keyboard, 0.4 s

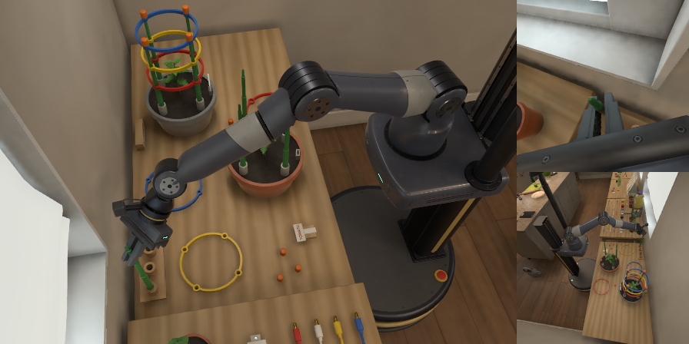R -302 969 420, -48 72 -50, -72 -1 69, 8. Base. Camera 1213, -1 83 56, 100 1 0

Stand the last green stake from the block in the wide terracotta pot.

> a1 r40 x8
